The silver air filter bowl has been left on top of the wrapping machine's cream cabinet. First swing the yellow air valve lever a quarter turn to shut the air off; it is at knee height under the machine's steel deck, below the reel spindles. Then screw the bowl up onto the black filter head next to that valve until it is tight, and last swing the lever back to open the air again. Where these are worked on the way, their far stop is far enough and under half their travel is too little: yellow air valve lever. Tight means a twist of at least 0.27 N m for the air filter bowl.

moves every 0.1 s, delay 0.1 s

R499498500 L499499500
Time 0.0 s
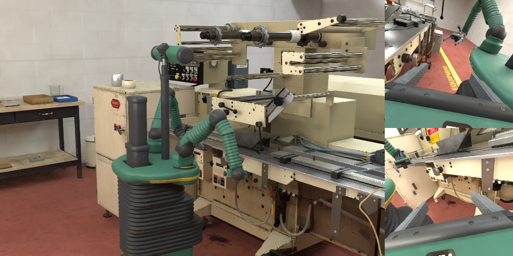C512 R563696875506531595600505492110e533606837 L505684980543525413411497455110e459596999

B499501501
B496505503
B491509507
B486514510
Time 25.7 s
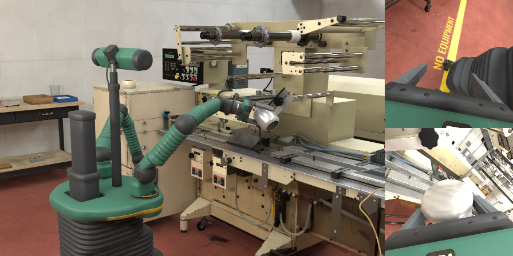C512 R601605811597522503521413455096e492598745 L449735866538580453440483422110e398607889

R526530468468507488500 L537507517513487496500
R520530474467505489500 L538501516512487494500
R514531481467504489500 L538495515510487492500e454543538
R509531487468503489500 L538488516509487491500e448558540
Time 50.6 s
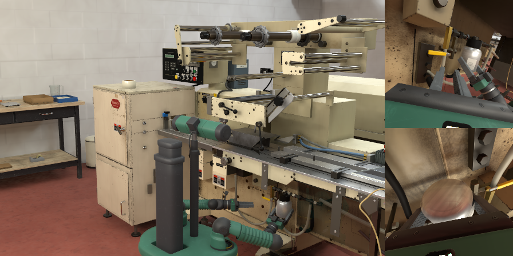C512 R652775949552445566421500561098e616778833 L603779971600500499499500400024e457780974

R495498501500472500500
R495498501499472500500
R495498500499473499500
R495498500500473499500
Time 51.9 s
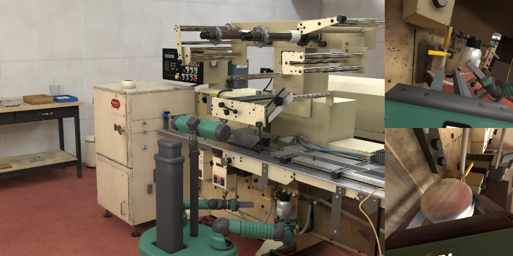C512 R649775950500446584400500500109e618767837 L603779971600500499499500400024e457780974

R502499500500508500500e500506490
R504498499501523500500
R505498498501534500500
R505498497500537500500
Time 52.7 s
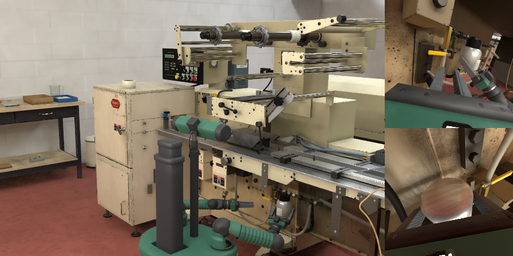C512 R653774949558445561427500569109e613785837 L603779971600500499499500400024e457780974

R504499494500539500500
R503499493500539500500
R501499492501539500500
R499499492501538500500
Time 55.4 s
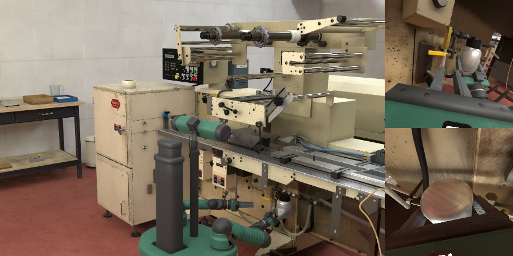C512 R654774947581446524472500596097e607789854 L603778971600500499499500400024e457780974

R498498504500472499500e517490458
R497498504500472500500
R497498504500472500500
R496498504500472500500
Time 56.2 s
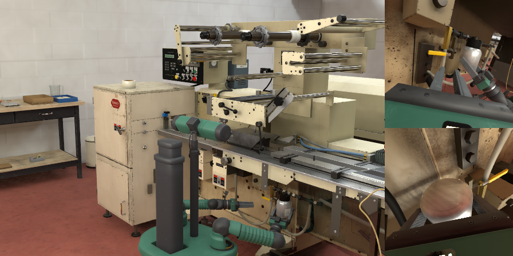C512 R651774950537445575410500544098e617773831 L603779971600500499499500400024e457780974

R495498501499473500500
R495498501499473500500
R496498500499479500500
R498498500500489500500
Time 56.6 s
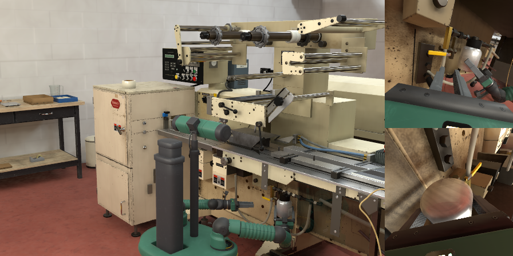C512 R649774951504445584400500505098e618767836 L603779971600500499499500400024e457780974

hold
hold
hold
R500498500500501500511
hold
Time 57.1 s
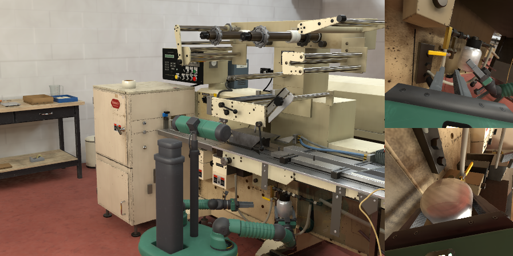C512 R649774951500446584400500499097e618767837 L603779971600500499499500400024e457780974

hold
hold
R501499499501508500500e500506492
R504499499501523500500
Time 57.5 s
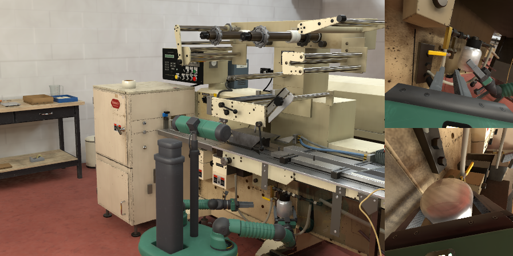C512 R649774951501446584400500501108e618768836 L603779971600500499499500400024e457780974

R505498498500534500500
R505497497500537500500
R505498497500537500500e490535503
R505499496500537500500
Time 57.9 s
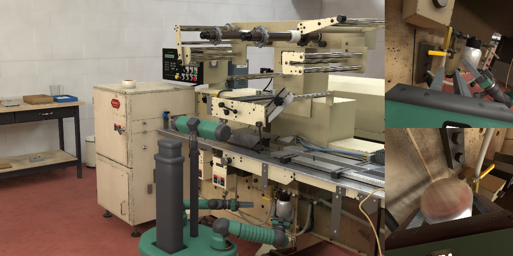C512 R652774950539445574412499547108e616779831 L603778971600500499499500400024e457780974

R504499495500538500500
R504499495500539500500
R503499494500539500500
R502499493500538500500
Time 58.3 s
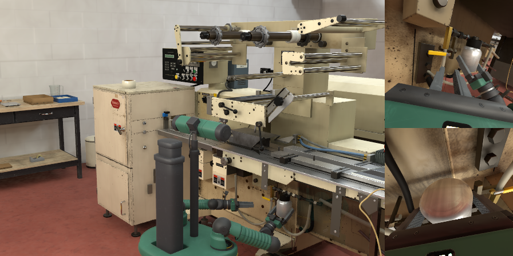C512 R654774949572445543449500586108e608789848 L603779971600500499499500400024e457780974

R501499493500538500500
R500498493501539500500
R498499493501531500500
R496498495501516500500
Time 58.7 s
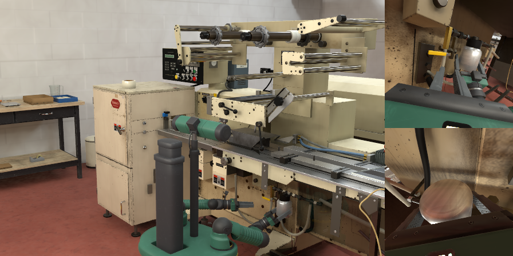C512 R655774946584445500501500600108e594790873 L603779971600500499499500400024e457780974

hold
hold
hold
R500498499500500500491
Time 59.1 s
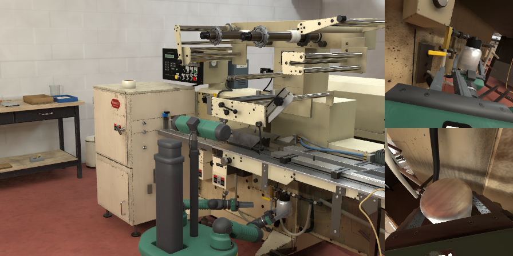C512 R654774945584446493509500600108e593789875 L603779971600500499499500400024e457780974

hold
hold
R500498499500500500491
hold
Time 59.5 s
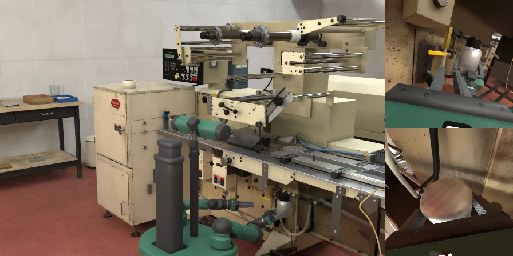C512 R654774945584446493509500600096e593789875 L603779971600500499499500400024e457780974

R500498500500500500491
R500498501500493500500
R501498503500482500500
R501498505500475500500
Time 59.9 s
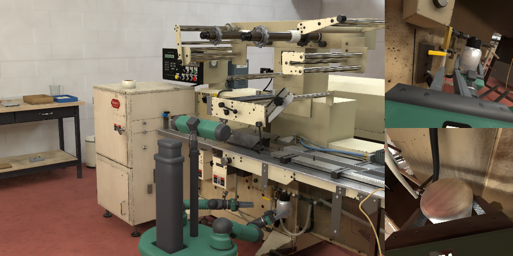C512 R654774945584446499502500600096e598790869 L603779971600500499499500400024e457780974

R500498505500472499500
R499498505500472499500e523499453
R499498505500472500500e519497455
R498498505500472500500
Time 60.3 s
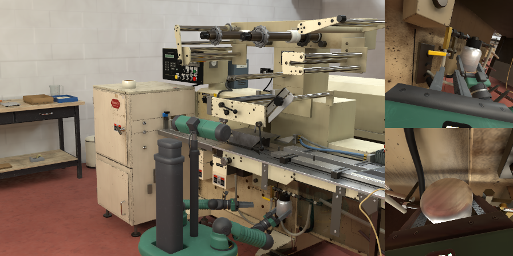C512 R654774947578446532462500593096e608790848 L603779971600500499499500400024e457780974

R497498505500471500500
R497498505500471500500
R496498504500472500500
R496498504500472500500
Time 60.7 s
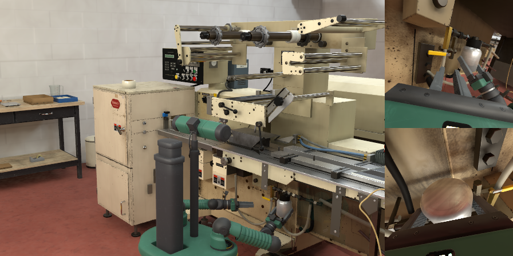C512 R653774949558445560428500569096e614782834 L603778971600500499499500400024e457780974

R496498504500472500500
R495498503500471500500
R495499503500471500500
R495499502500471500500
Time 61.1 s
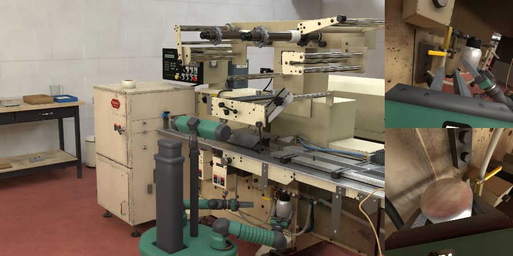C512 R651774950530445578406500535096e617772830 L603778971600500499499500400024e457780974

R495499501499470500500
R495499501498475500491
R497498501499485500500
R498498502
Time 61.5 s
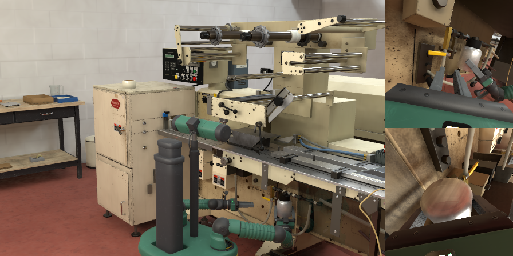C512 R649774950503446584400500503097e618768836 L603778971600500499499500400024e457780974

hold
hold
hold
hold
R498498500500493500500
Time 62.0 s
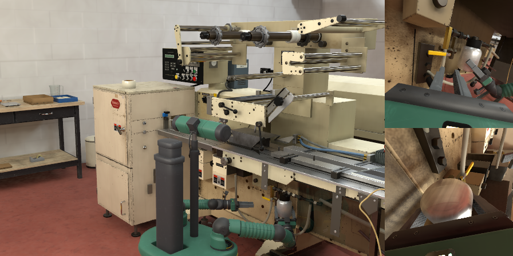C512 R649774951500446584400500500097e618768836 L603778971600500499499500400024e457780974

R497498500500487500500
R497498500500489500500
hold
hold
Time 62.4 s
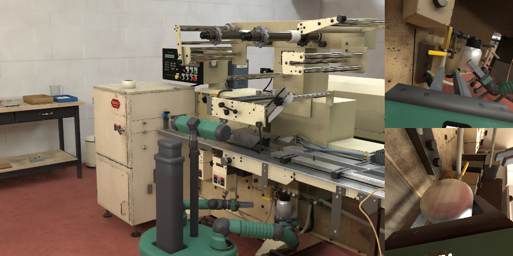C512 R649774951492446584400500490096e617768840 L603778971600500499499500400024e457780974

R499498499500497500514
hold
hold
R499498499
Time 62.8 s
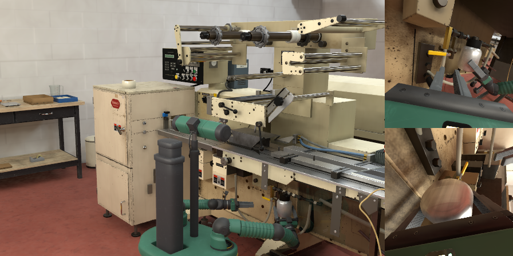C512 R649774951491446583401500489110e617768841 L603779971600500499499500400024e457780974

R500499496
R501502484e502504489
R503505469e503502477 L501498499502499500500
R503507461e502500470 L506498498511494505500
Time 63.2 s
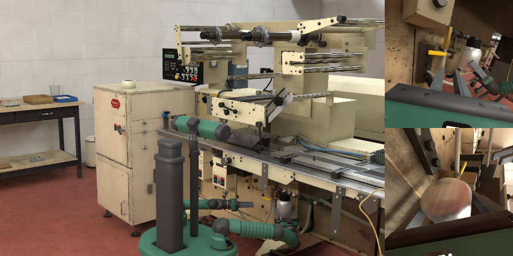C512 R649775946490446583401500488110e618769835 L603779971600500499499500400024e457780974

R502507459500502500500 L511498497520489511500
R497507456500506500500 L513497497525486514500
R492507454500510500500 L513497498526485514500
R485506453499515499500 L512496498526485514500
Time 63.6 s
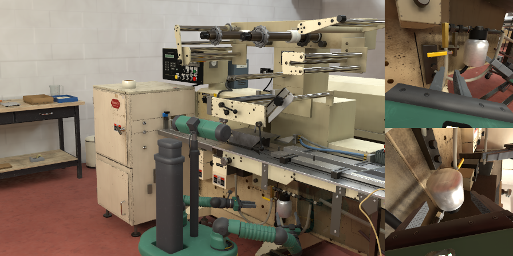C512 R649779929496446584400499495110e618766818 L608778970598513517512529405024e468767979

R479505452499519499500 L512495497526485514500
R476504452498522500500e480502440 L512494498526484514500
R475504452498523500500 L512495498525484515500
R475503452498522500500 L511494498525484515500
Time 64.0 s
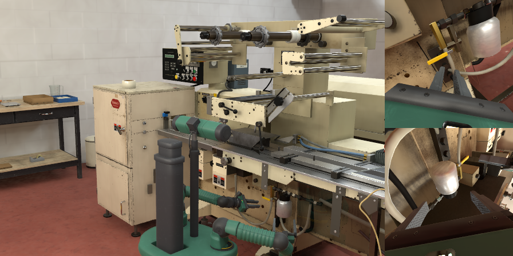C512 R641782909521449583403499524110e610765792 L613777969588521543521565427024e490751978

R476503455499521500500 L511493498526484515500
R485502472499513499500 L511493497526484514500
R494499489 L510492497526484514500
R498498499500500499500 L510492497526485514500
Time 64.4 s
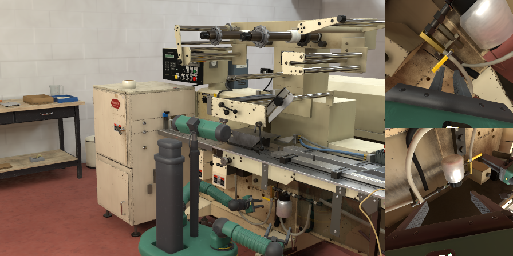C512 R634783894541451577412500547110e602767781 L618775968571517568517590461024e514741968

L511492498525485514500
L513493504521487512500
L514493511516490509500
L513495515509494505500
